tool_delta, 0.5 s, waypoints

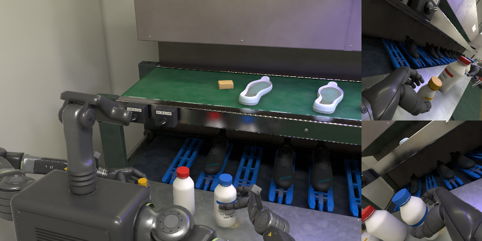R 134 750 905, -74 39 55, 60 0 80, 76, tips 15 0 124, 20 91 125, 3 92 126, -13 91 122, -28 88 109. L -172 793 1018, 70 46 -55, -62 0 -79, 51, tips 15 -12 124, 21 -78 126, 4 -78 126, -13 -77 122, -28 -93 108. Camera 854, -2 45 89, 100 4 0

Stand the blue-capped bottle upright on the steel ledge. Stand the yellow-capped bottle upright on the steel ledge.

R514499409500500500520t500487499i501514499m500514500r500516500l499516493 L513501407499500500545t500525498i500472498m500472499r500470499l499489495
